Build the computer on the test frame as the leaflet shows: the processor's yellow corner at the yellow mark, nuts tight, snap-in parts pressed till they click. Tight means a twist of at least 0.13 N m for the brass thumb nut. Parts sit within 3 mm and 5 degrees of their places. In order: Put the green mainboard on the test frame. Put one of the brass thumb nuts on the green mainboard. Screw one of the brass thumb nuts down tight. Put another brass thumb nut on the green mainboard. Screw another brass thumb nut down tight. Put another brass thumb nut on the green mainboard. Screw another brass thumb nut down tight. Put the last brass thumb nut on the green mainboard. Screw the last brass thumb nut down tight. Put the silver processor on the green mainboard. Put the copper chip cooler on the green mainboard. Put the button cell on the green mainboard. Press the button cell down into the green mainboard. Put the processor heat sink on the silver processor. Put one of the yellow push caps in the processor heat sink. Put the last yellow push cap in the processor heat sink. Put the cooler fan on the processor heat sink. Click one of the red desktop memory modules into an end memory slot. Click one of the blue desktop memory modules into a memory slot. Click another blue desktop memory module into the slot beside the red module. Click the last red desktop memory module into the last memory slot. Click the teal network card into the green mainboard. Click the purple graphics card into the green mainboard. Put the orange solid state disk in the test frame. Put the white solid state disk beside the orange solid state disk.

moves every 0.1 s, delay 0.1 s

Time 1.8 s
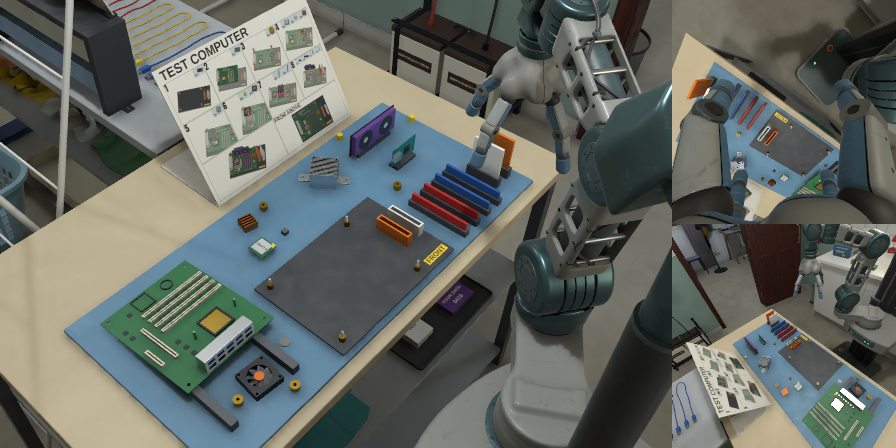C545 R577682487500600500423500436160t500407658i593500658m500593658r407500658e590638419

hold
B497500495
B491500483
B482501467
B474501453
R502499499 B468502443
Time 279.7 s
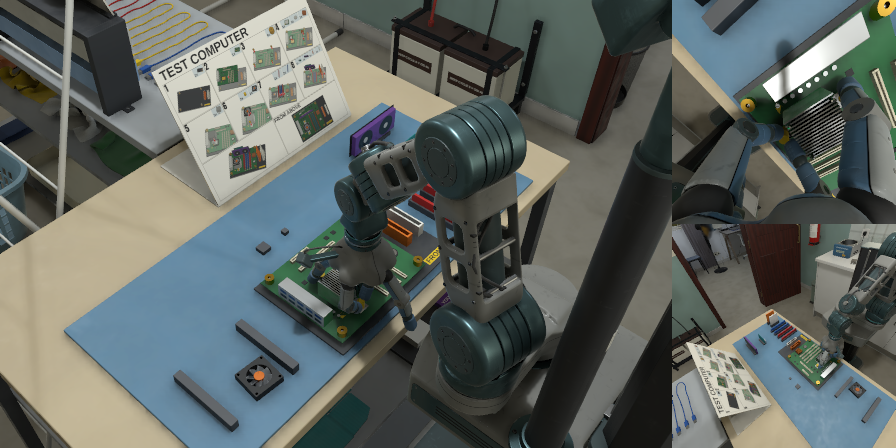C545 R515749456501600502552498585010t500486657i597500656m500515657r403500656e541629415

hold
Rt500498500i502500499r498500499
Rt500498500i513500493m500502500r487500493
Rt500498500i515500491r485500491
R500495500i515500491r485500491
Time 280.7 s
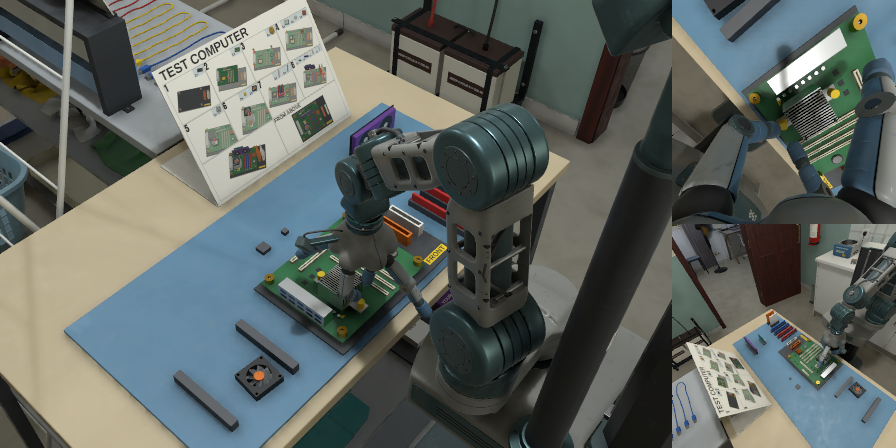C545 R515737456501600503552498585019t500481657i621500640m500519658r379500640e545627409

R500463500
R498463499500498499500
R489472493499491500500t500488501m500512500
R475488482498480500500t500476501m500524500
R464504473498471500500t500479500
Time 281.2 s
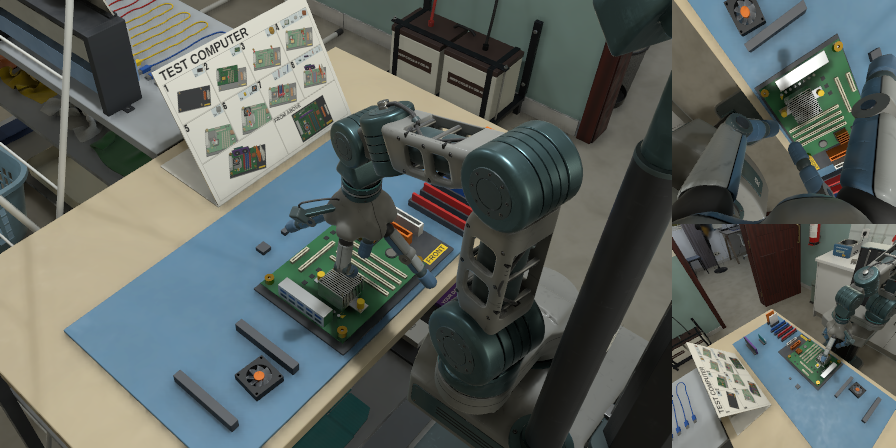C545 R512720453500600502544498590032t500474658i624500638m500525658r376500638e551625399

R457515468498466501500
R455521465498463502500
R454524465498463503500
R454525466498463504500
R455526466499464504500e471512505
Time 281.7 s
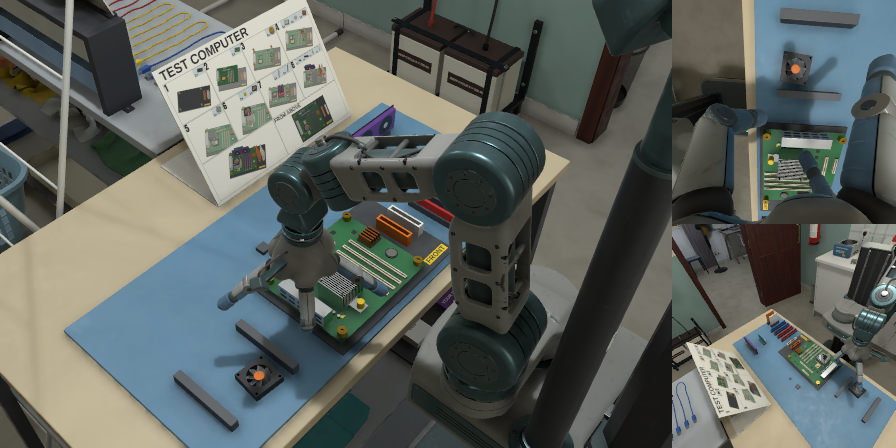C545 R489729436498600499481501598067t500457657i624500638m500543658r376500638e544627404

R460528470499468504500
R468529475499474504500
R478528485500482503500
R489525493500491502500
R497517498
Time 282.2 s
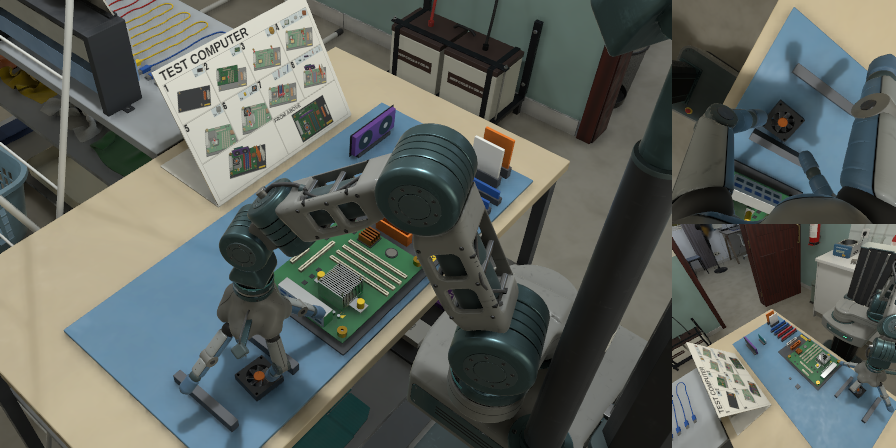C545 R472744423496600496438500579067t500457657i624500638m500543658r376500638e528633406

R500508500
hold
hold
hold
R500506501
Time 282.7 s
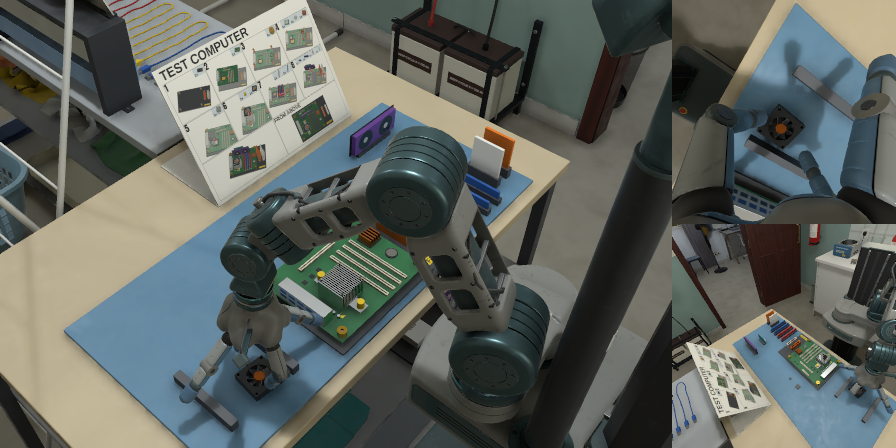C545 R471747423495600496438500578067t500457657i624500638m500543658r376500638e526634407

R500512501
R500517500
R500519500
R501517500
R501512500
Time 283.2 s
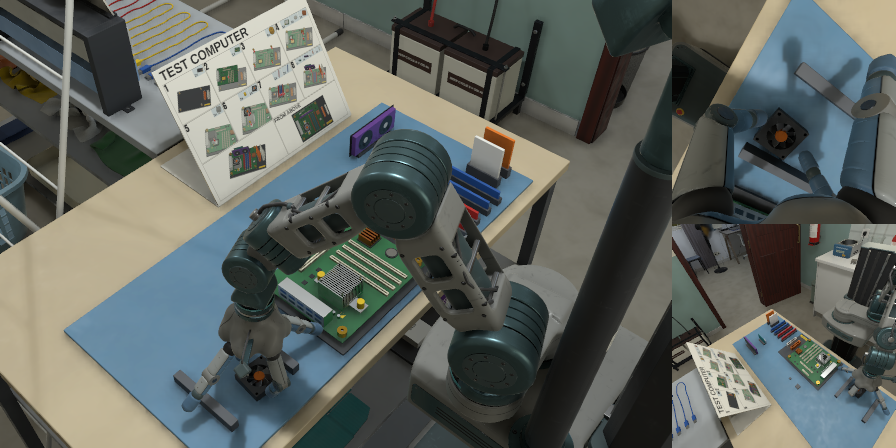C545 R471755423495600496438500578067t500457657i624500638m500543658r376500638e522637409

R500506500
hold
hold
Rt500505500m500494500
hold
Rt500505500m500494500
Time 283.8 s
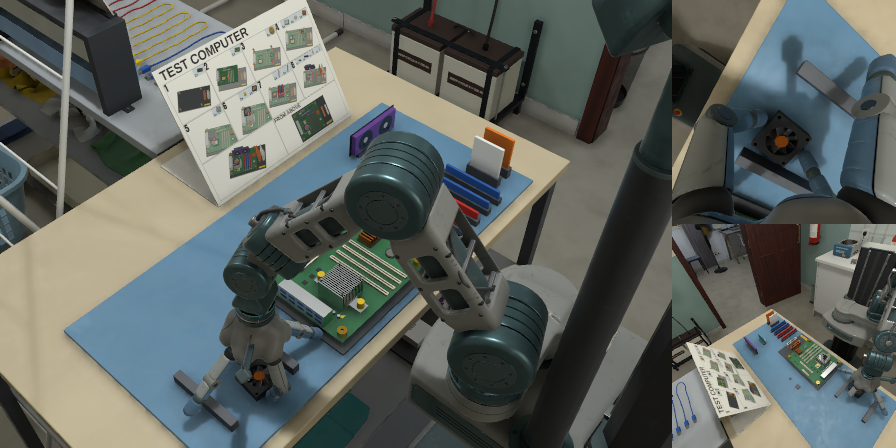C545 R471757423495600496438500578065t500458657i624500638m500542658r376500638e520638410

Rt500505500m500494500
Rt500502500m500494500
Rt500506498i499500501m500490497r501500501
Rt500517493i496500503m500473488r504500503
Rt500528487i493500506m500459477r507500506
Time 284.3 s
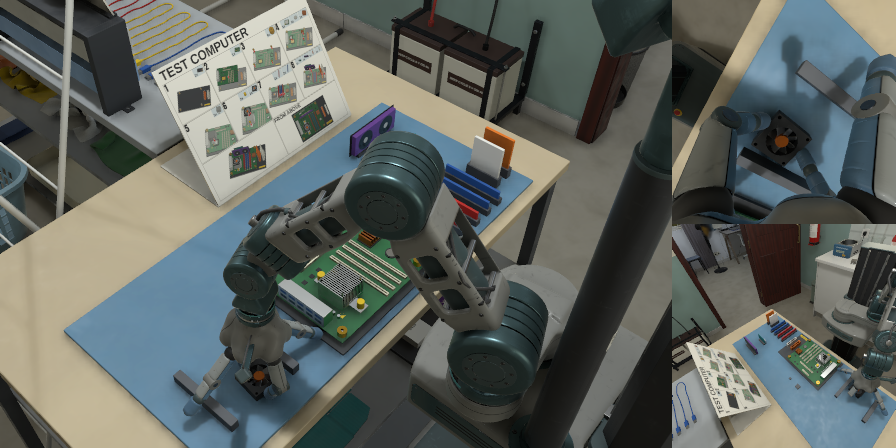C545 R471757423495600496438500578053t500463657i624500638m500536658r376500638e520638410

Rt500530485i493500506m500456473r507500506
Rt500530486i493500505m500455473r507500505
Rt500529486i493500505r507500505
Ri493500505r507500505
Ri493500505r507500505
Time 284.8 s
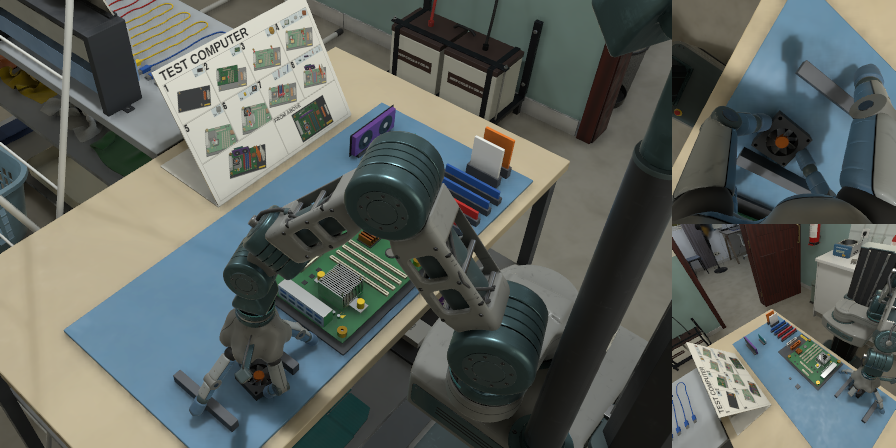C545 R471757423495600496438500578051t500465656i613500647m500535658r387500647e520638410

R500499500i493500505r507500505
R500491500i493500504r507500504
R501481501i494500503r506500503
R502471502
R506465507i495500502r505500502
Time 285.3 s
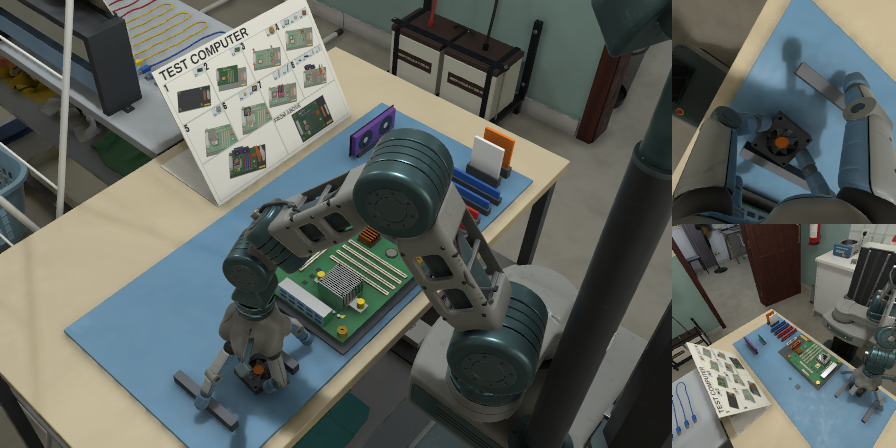C545 R472752423494600496438500578051t500465656i603500653m500535658r397500653e522636409

R517466520500499500500i495500502r505500502
R529472535500497500500
R536478543499496499500
R539483547500497499500
R540486548500497499500
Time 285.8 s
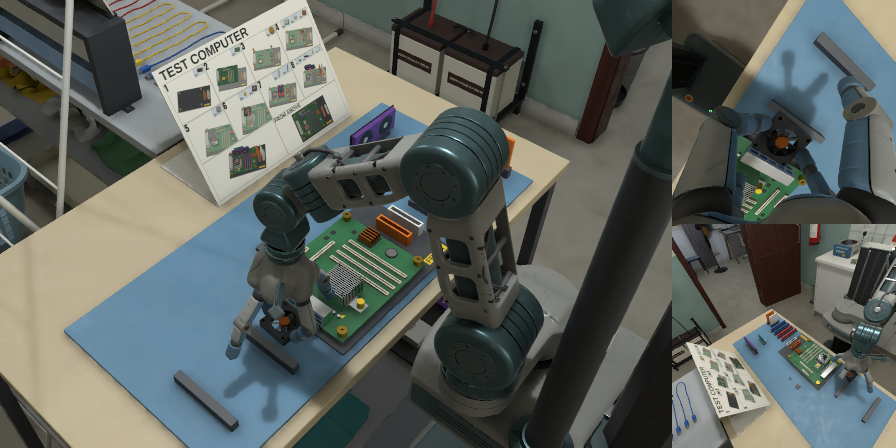C545 R484736438494600495435500576051t500465656i598500655m500535658r402500655e536629409

R541489548500496499500
R538494545500496499500e507501511
R533500540
R524508527501499499500
R512514515501499499500
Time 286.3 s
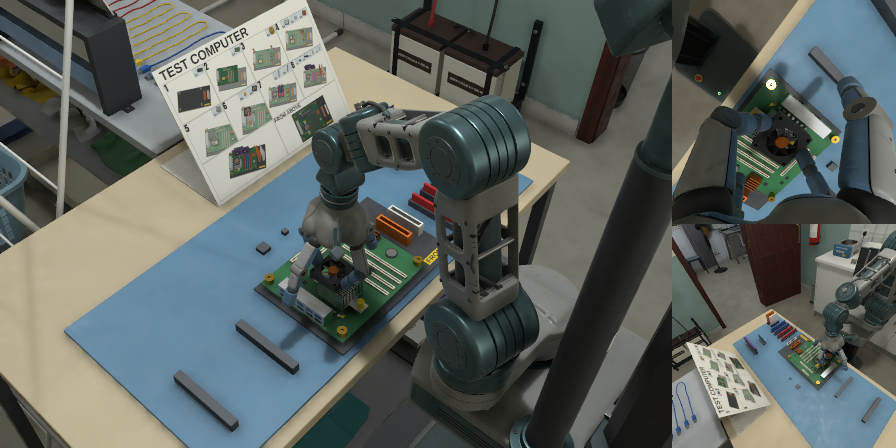C545 R504733461494600495431500572051t500465656i598500655m500535658r402500655e541628414

R504511505
hold
hold
hold
R500504500502501499500
R500507499503501499500
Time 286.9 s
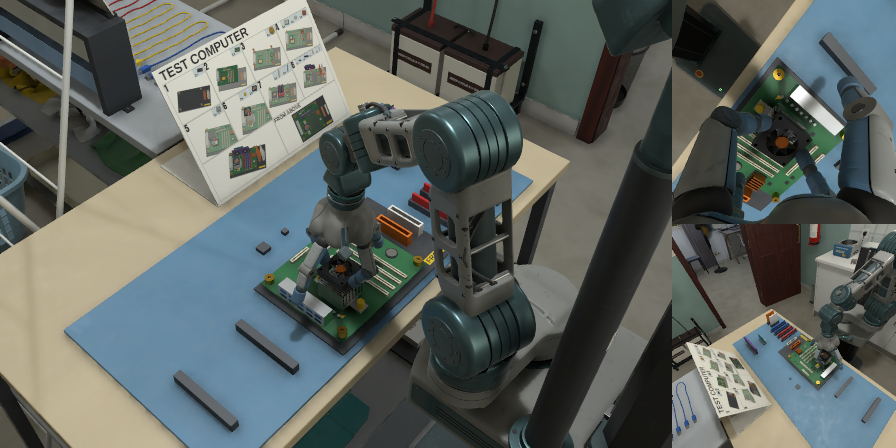C545 R506736463495600495430500571051t500465656i598500655m500535658r402500655e540628417

R500507499503500499500
R500506500
R500504500
Rt500528487m500454472
hold
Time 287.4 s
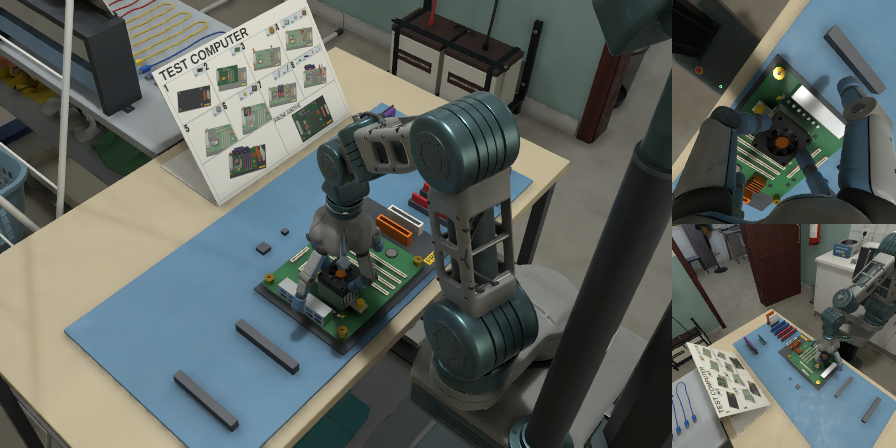C545 R506740463497600499430498572051t500465656i598500655m500535658r402500655e539629417

hold
R500503500
R500507500
R500509500
R500511500
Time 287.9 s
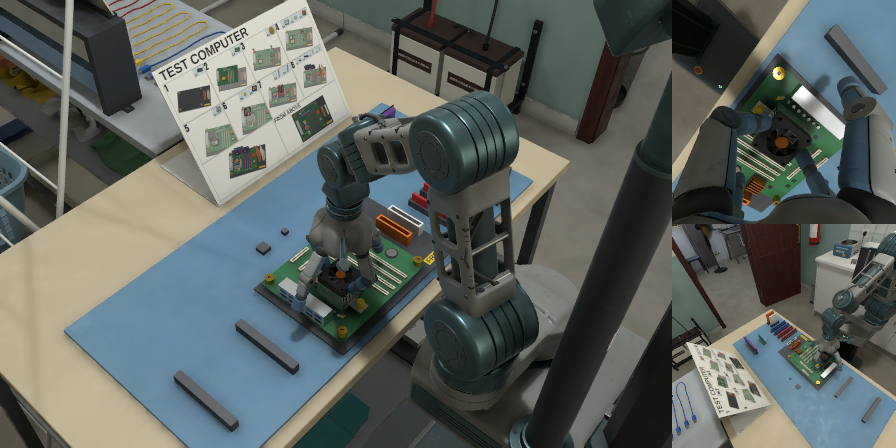C545 R506741463496600499430498572051t500465656i598500655m500535657r402500655e539629418

R500511500t500529486m500456473
hold
R500506499
R500502500
R500499500
R500497500
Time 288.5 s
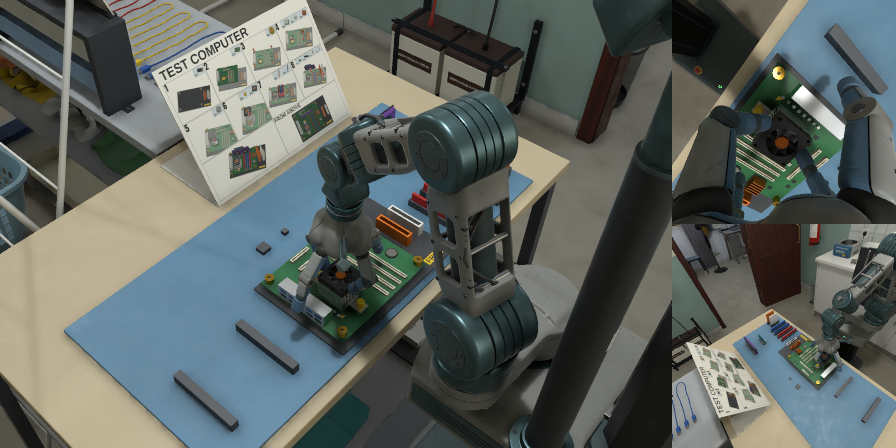C545 R506741463496600499430498572051t500465655i598500655m500535657r402500655e539629418

R500497500
R500497500
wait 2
Rt500515495m500475490
Rt500501500m500501500
Rt500498500m500502500
Rt500497500m500503500
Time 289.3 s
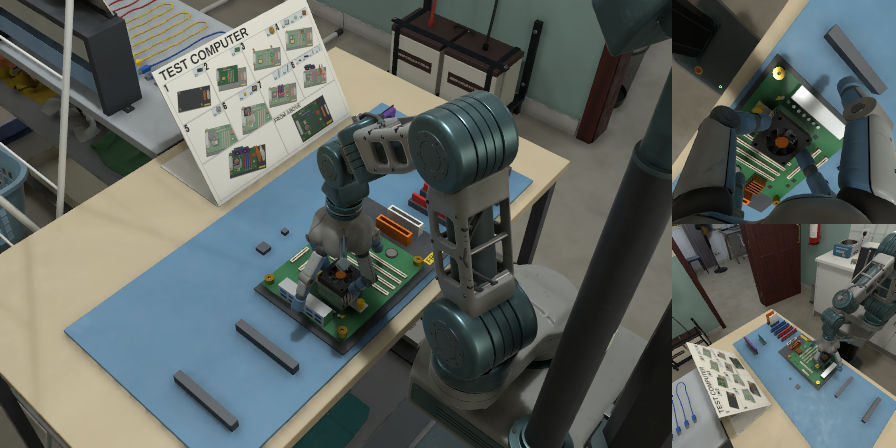C545 R506740463496600499430498572054t500464656i598500655m500537658r402500655e539629418

hold
Ri502500499m500502500r498500499
Ri510500495m500502499r490500495
Rt500498501i514500492m500502500r486500492
R501495500i519500488m500502500r482500488
R501486500t500498501i516500489r484500489
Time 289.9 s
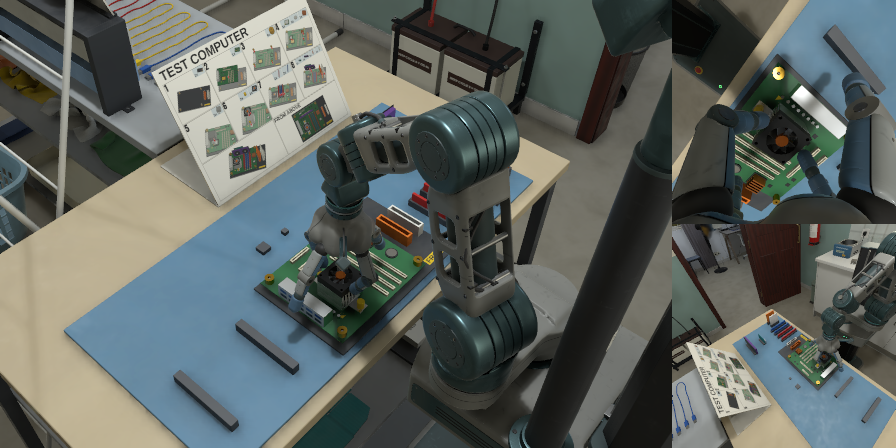C545 R506740463496600499430498572061t500461656i606500651m500540657r394500651e539629417

R505480508499494500500t500511500i513500490m500489500r487500490
R513481522499484499500t500511500
R522489538499474498500t500512500m500488500
R529498548499466497500t500511500m500488500
R533505553498462497500t500511500m500488500
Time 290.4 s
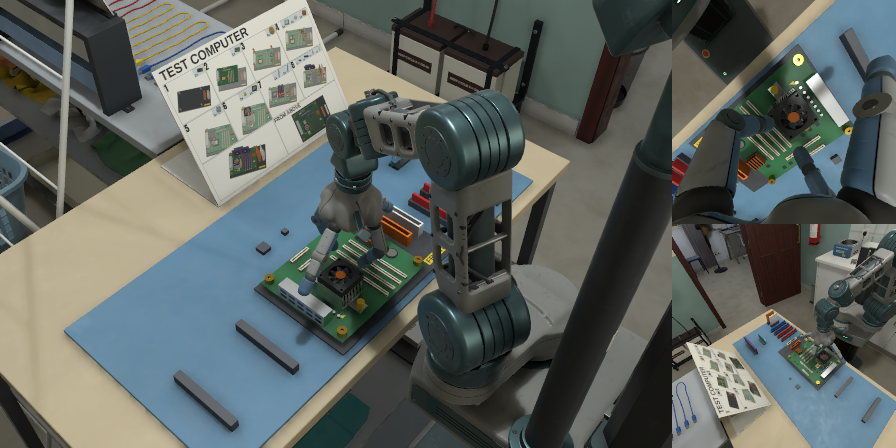C545 R511732472498600498416499555041t500471657i624500639m500531657r377500638e540628419

R535508555498460498500t500502499i499500500m500496499r500500501e495514545
R535510556497459499500t500505498i496500504m500491497r503500503
R535510555497459499500t500501500i501500500m500498500r500500501
R534510556497460498500t500504499i499500501m500494498r502500501
R533511556497460499500t500505498i496500504m500493497r505500504
